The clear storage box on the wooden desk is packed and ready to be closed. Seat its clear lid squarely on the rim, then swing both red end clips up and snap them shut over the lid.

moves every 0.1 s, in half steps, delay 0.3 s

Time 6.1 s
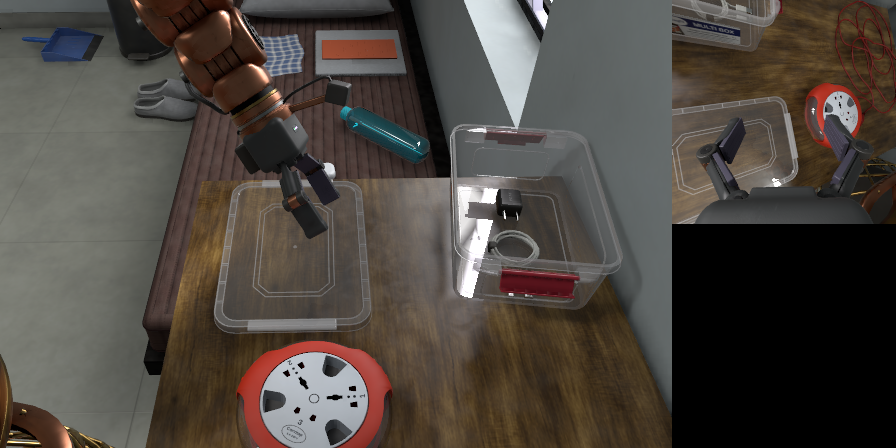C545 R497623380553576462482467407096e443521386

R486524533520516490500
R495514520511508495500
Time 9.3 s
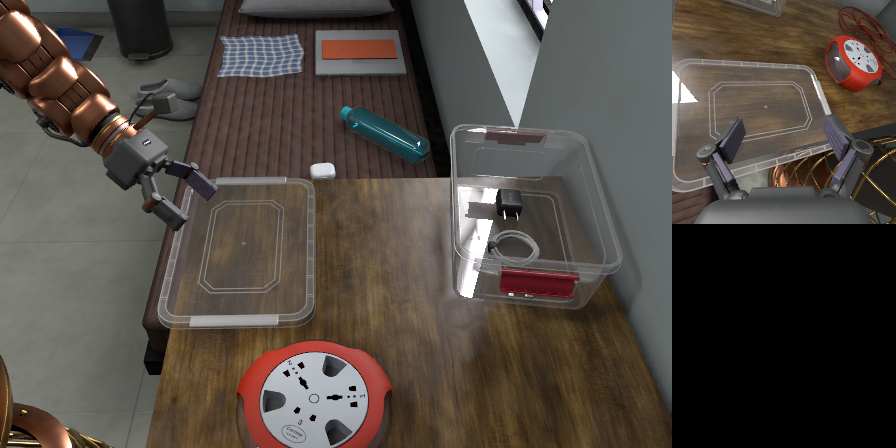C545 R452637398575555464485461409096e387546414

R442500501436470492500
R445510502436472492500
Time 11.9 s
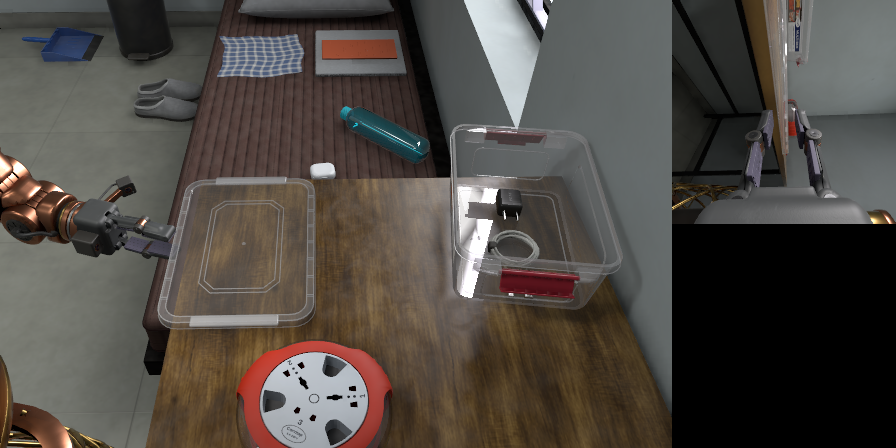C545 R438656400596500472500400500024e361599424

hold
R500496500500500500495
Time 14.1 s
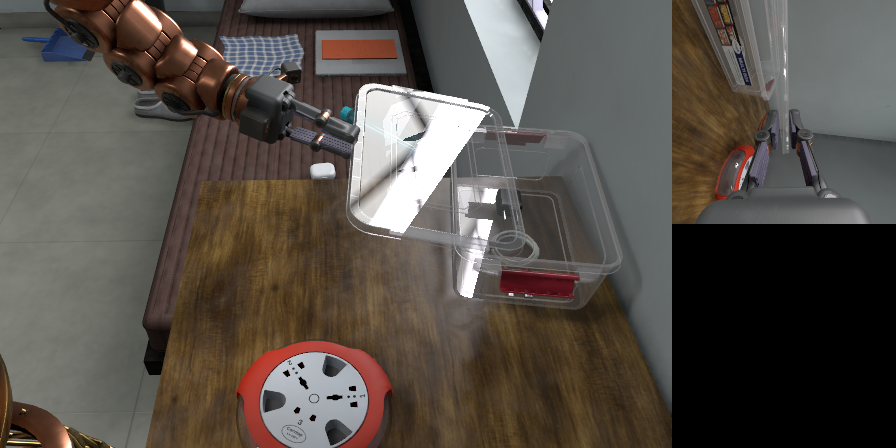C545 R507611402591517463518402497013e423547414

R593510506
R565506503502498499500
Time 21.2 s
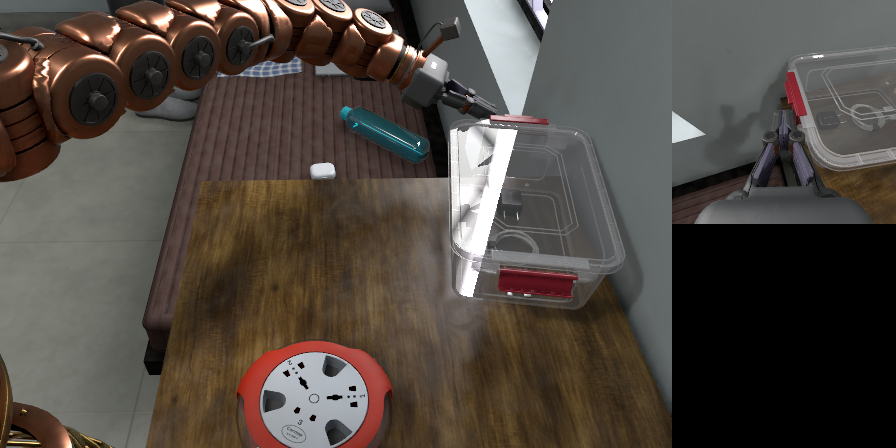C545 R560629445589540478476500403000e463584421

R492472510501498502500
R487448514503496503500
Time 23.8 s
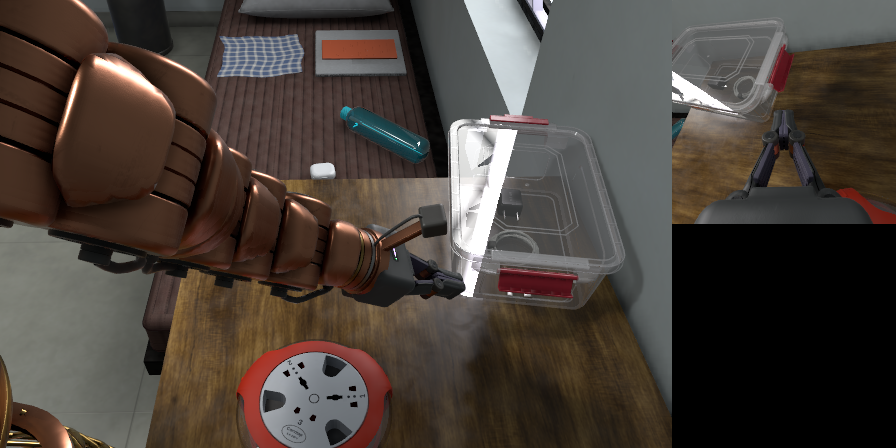C545 R534632358579557523516518403000e474545311

hold
hold
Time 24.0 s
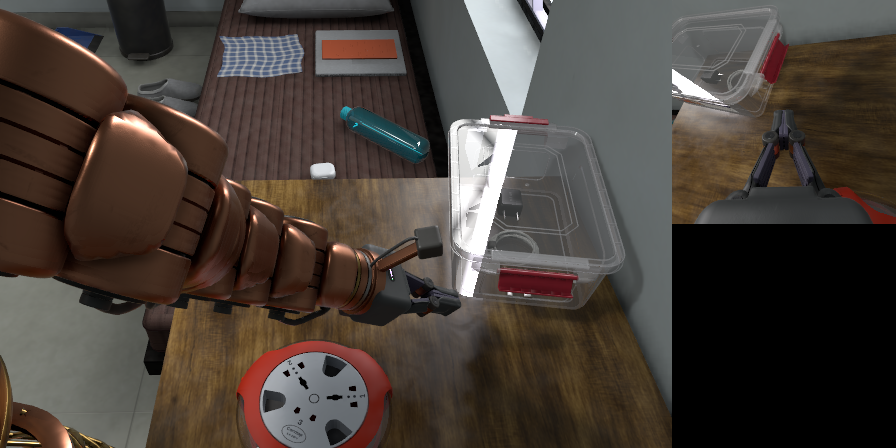C545 R533635356578557524517518403000e475550308

hold
R521510517
R543520536
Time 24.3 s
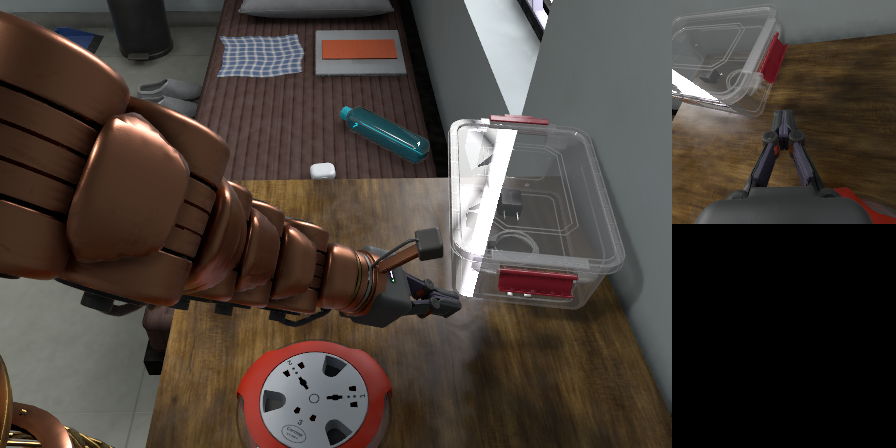C545 R533635356578557524517518403000e475550308

R553528544
R554526539
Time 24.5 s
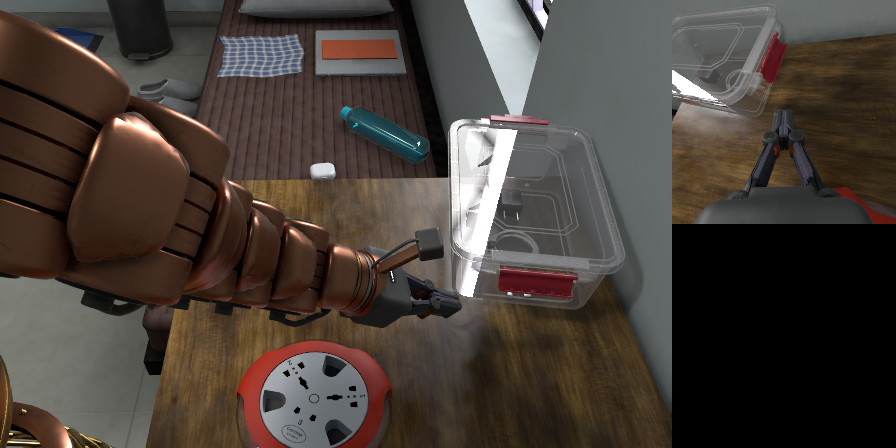C545 R534635356578557524516518403000e475550308

R550528532
R546524519
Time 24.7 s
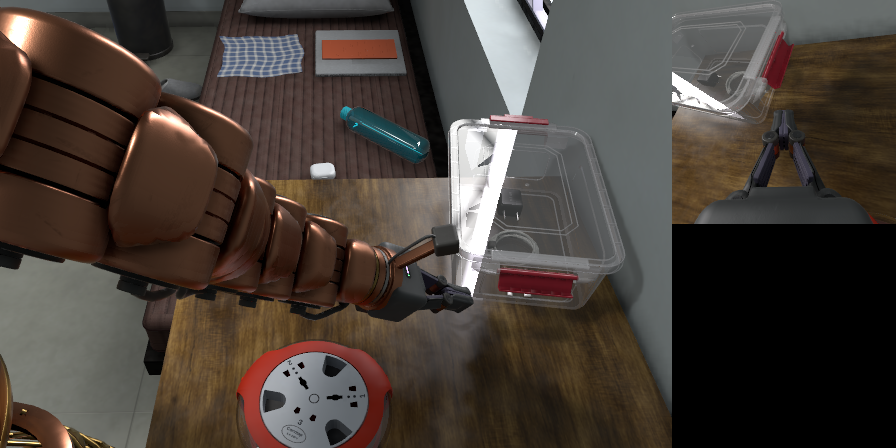C545 R539638360578558524517517403000e477552312

R531512506
R514498496e498508492
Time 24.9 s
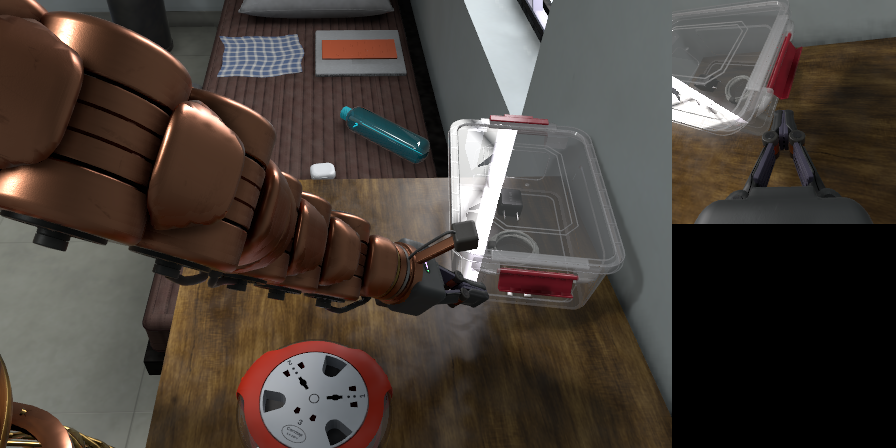C545 R545641364578558524517517403000e480555317

R503488489
R500486485
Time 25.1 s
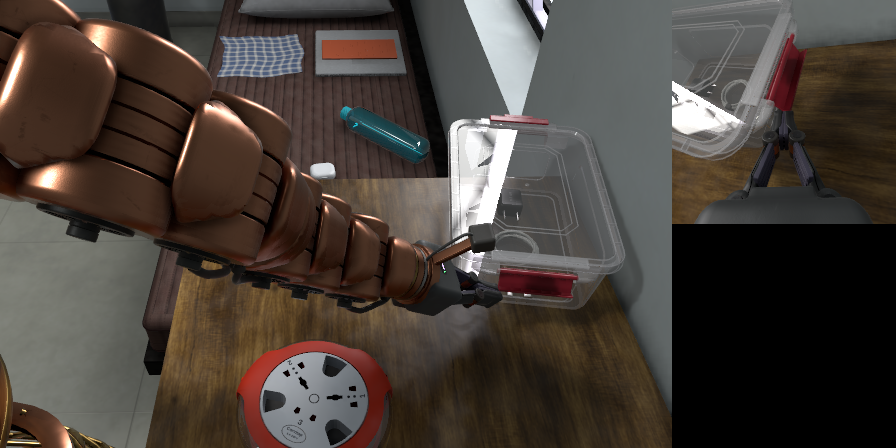C545 R550644366578558524516517403000e482558321

R500484484
R498482484498498499500
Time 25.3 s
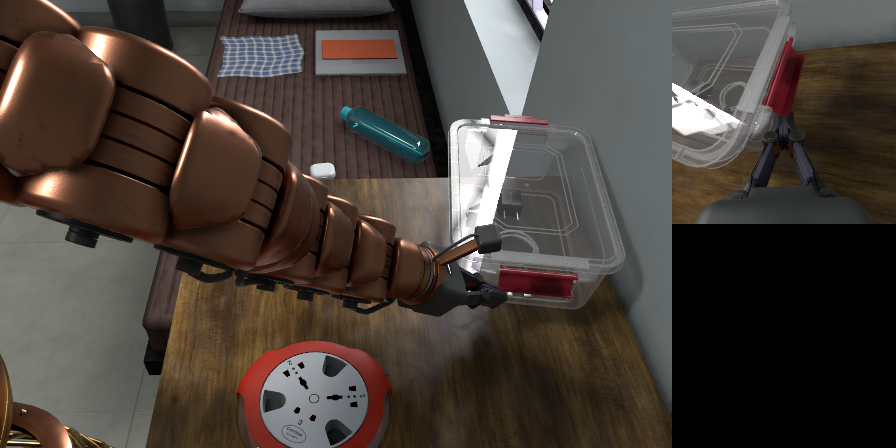C545 R551643365578558524516517403000e482558321

R498478486495496497500
R499476490491494498500
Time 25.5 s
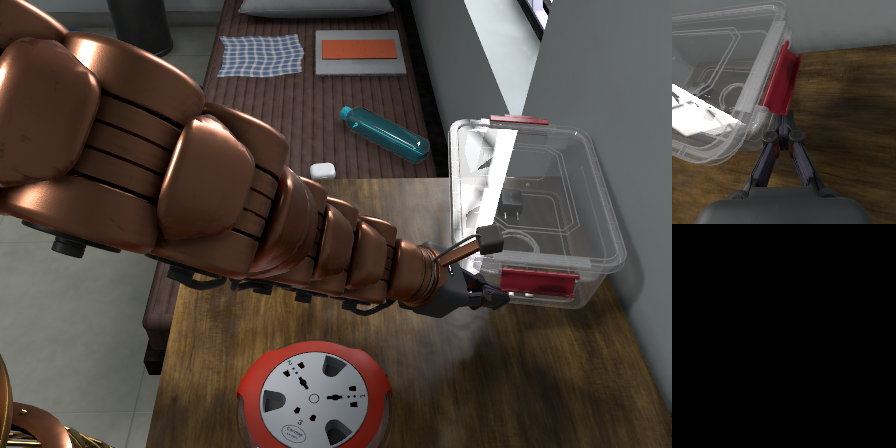C545 R551642363578557524516517403000e482558319

R500474494489492499500
R501472496489490497500
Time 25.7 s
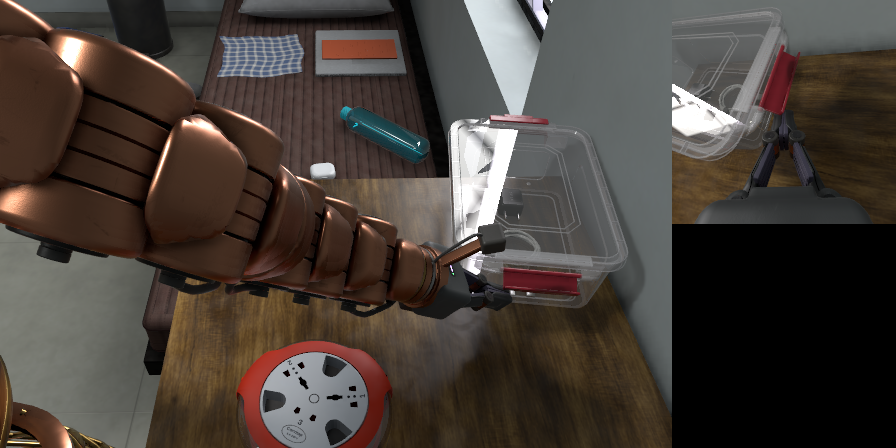C545 R550640362579557524517516403000e481556316

R502468501488490495500
R502466508486490495500
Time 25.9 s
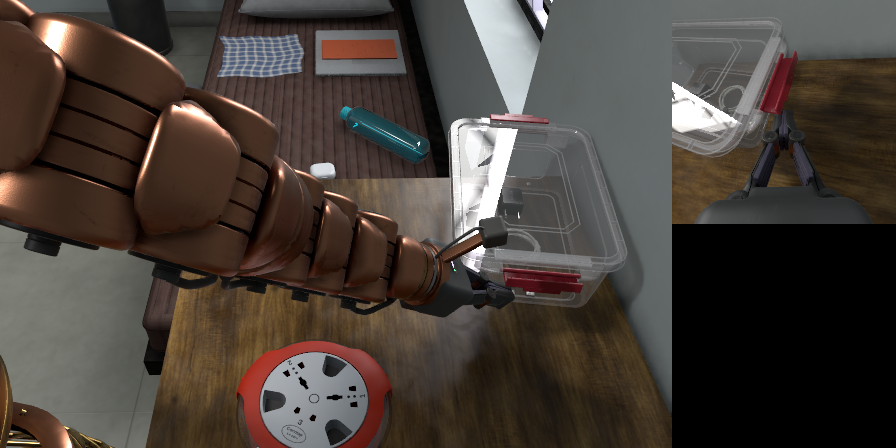C545 R550637361578557523520512403000e481554315

R503468510489492497500
R503472510491494498500e497466528
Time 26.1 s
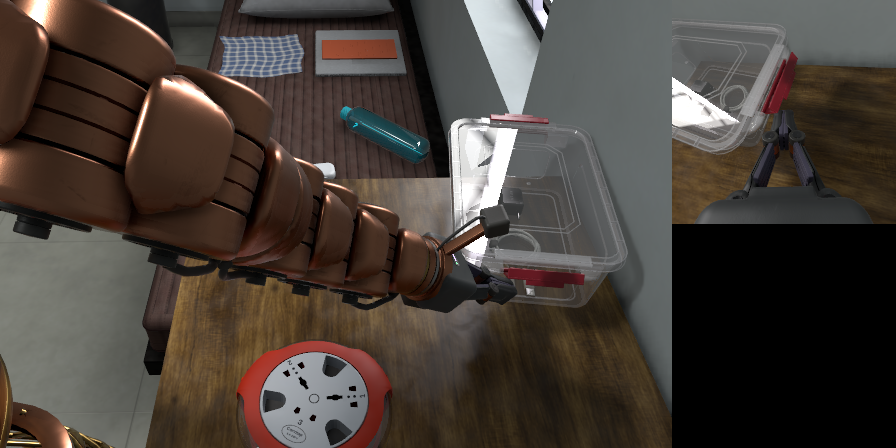C545 R550634360578557524524508403000e481550315

R502484508e499480519
Re499492513
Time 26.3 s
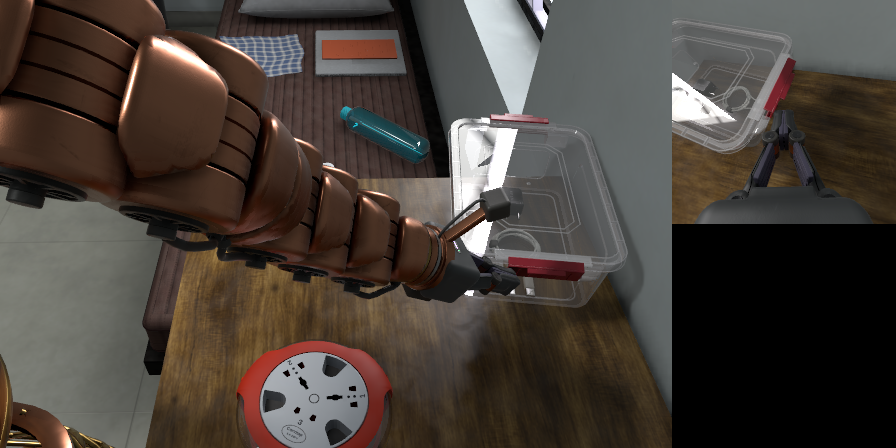C545 R551630361578557524527503404000e480546317

hold
hold
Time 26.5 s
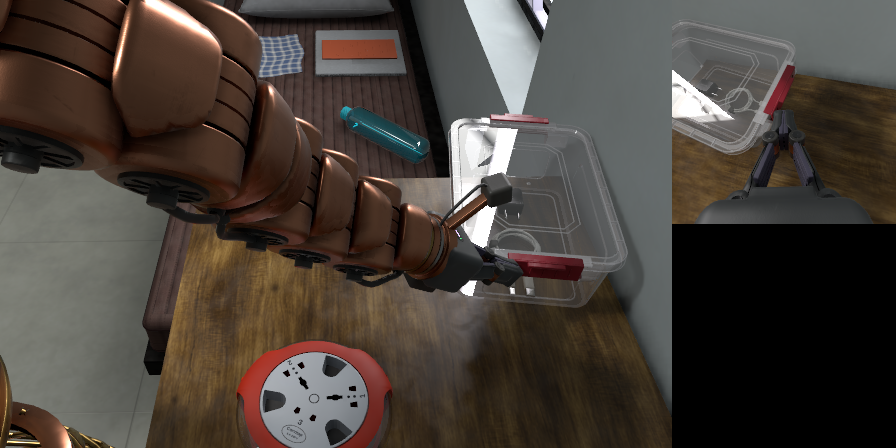C545 R551627362578558524529500404000e480543319

R487478491
R474454486499500502540
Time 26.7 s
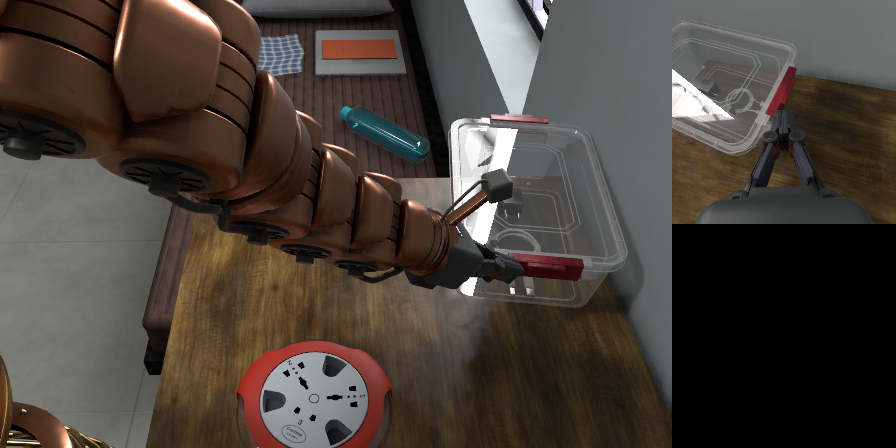C545 R551627363578558524529500404000e480542321

R452436490497500511540
R435430499494500518540e442392532
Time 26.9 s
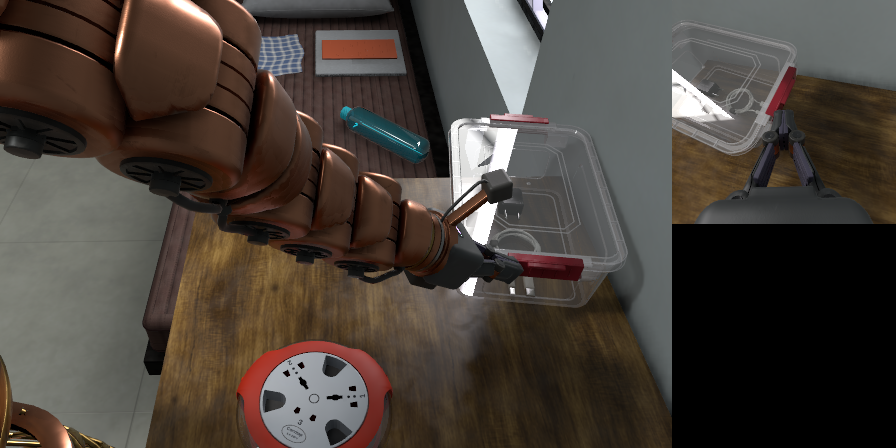C545 R551627362578558524529500404000e480542321

R426430501493500520540e430386550
R428432503495500520540e422394558
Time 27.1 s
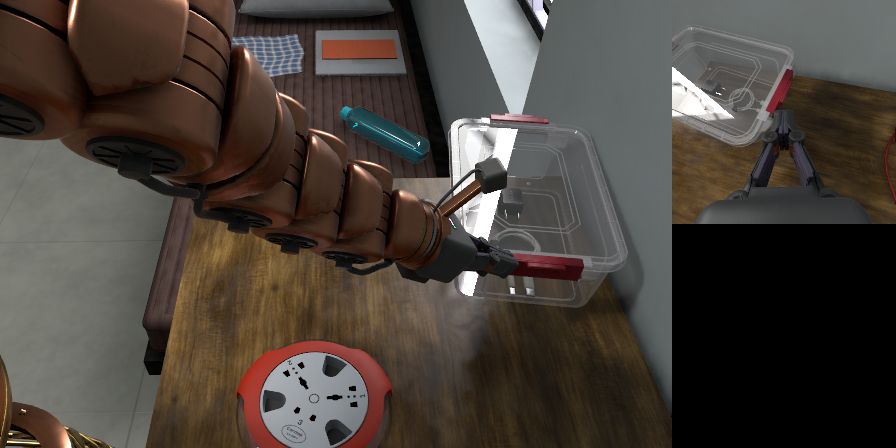C545 R547621361577559523529500404000e477537319

R441444503496500518540e429416552
R457460501495500514540
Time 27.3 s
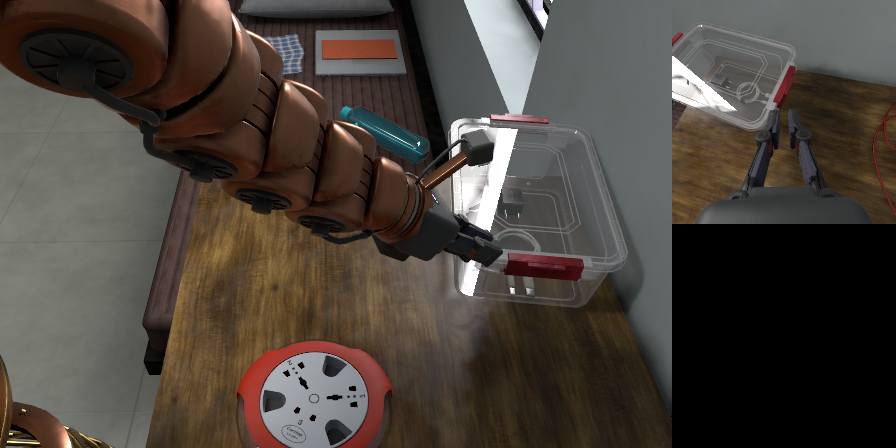C545 R539614361573565522529500404015e472526322

R478478502498500509540
R492492500499500504540
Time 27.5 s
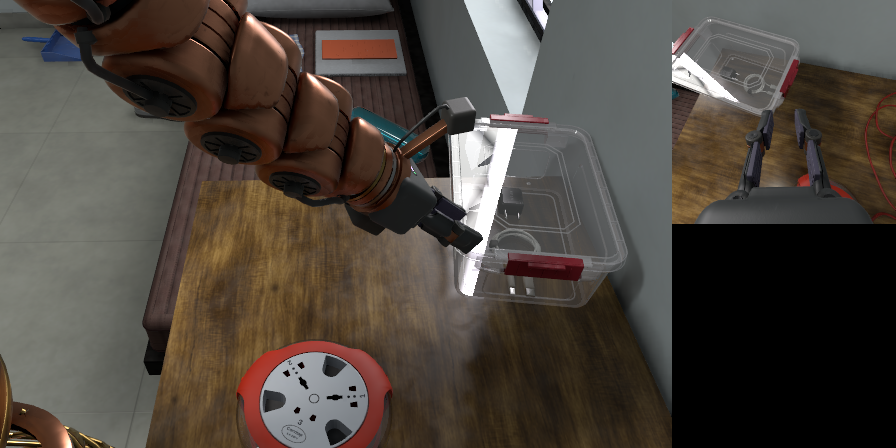C545 R532607361569569521529500404033e463515327

R499500498499500502540
R500500500500500500532
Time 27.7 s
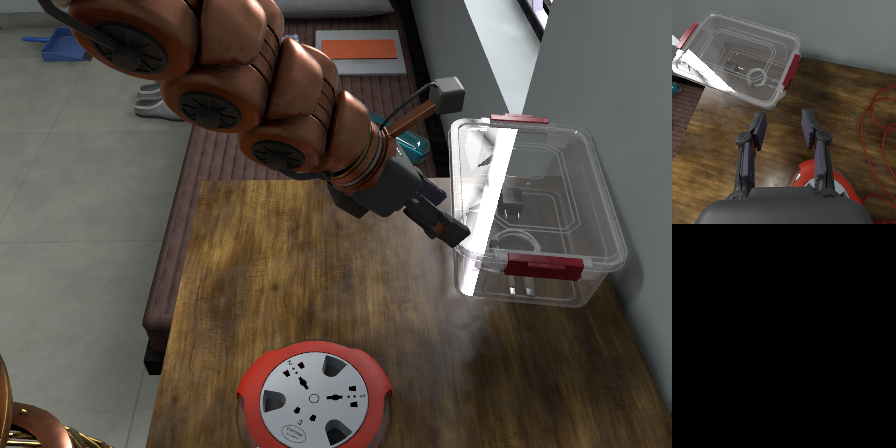C545 R528603361566572520529500404051e457509332

hold
hold
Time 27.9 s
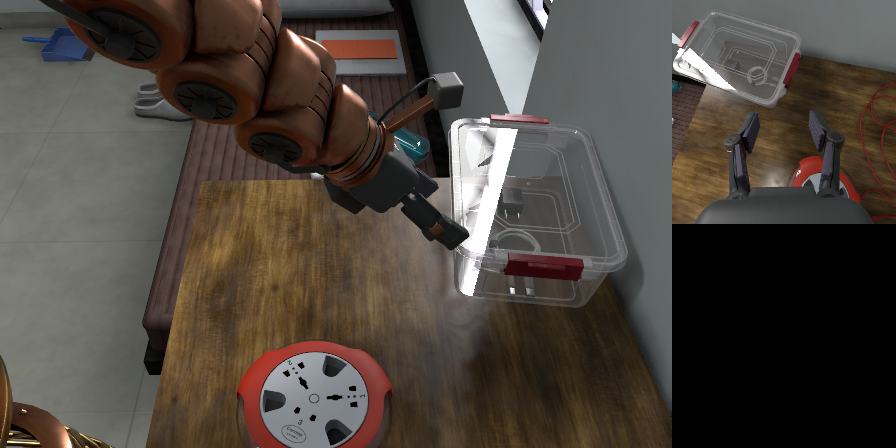C545 R528603361566573520529500404068e456507333

hold
hold
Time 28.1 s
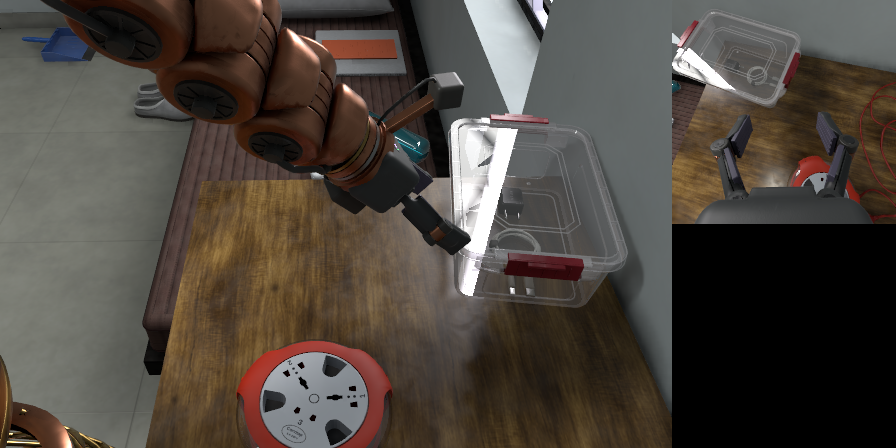C545 R528603361566573520529500404086e456507333

hold
hold
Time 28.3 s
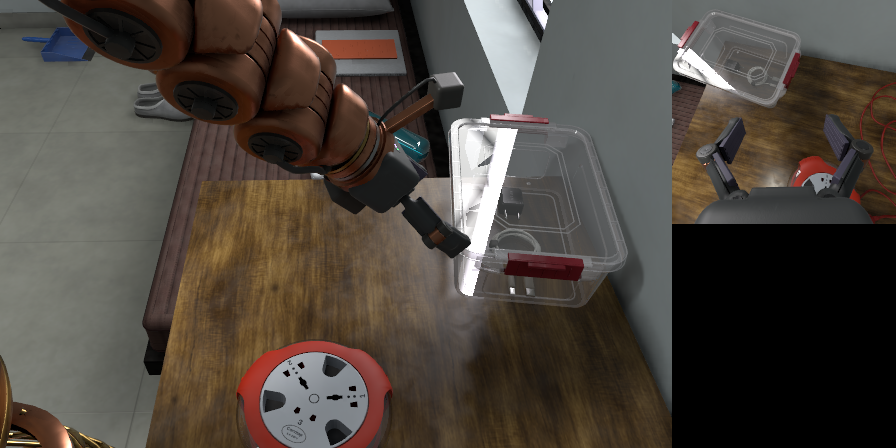C545 R528603361566573520529500404096e456507333

hold
hold
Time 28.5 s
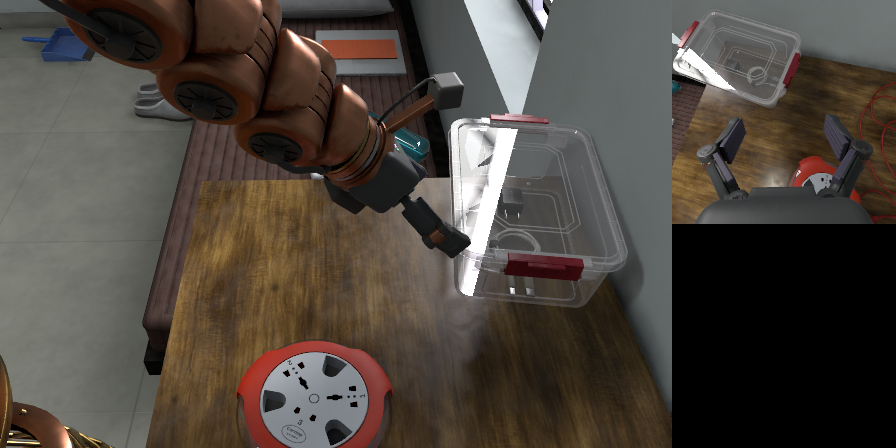C545 R528603361566573520529500404096e456507333

hold
hold
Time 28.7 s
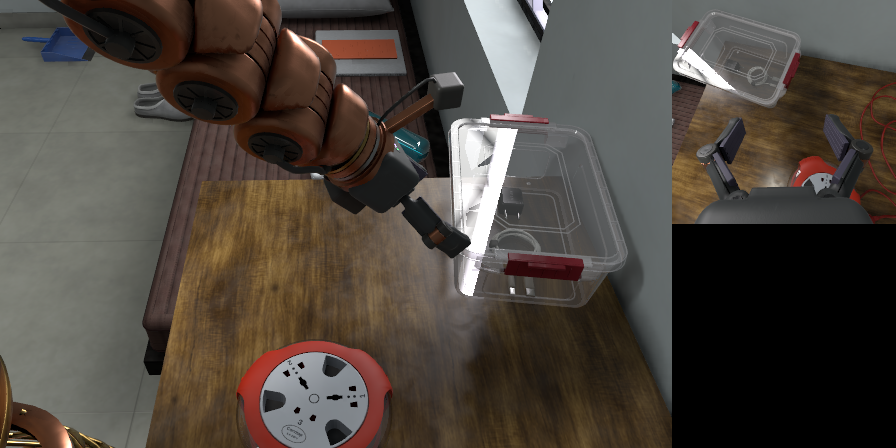C545 R528603361566573520529500404096e456507333

hold
hold
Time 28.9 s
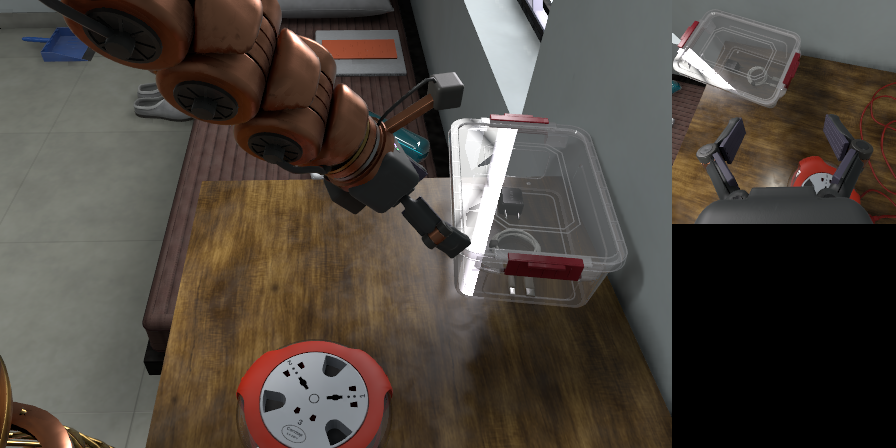C545 R528603361566573520529500404096e456507333

hold
hold
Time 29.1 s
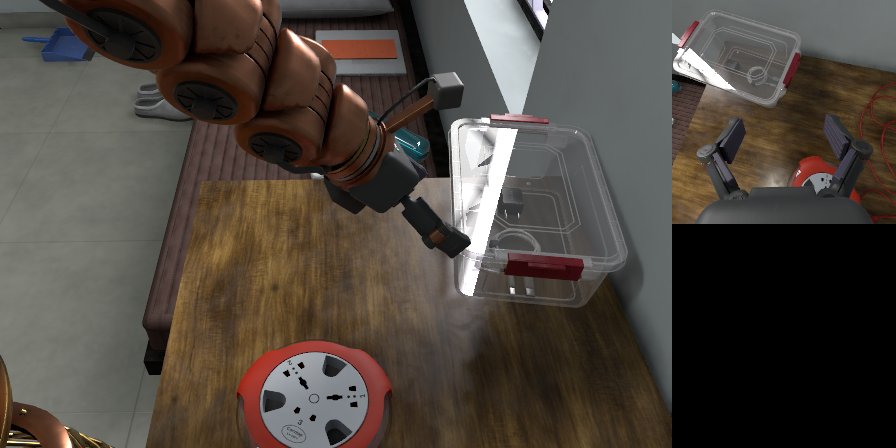C545 R528603361566573520529500404096e456507333

done
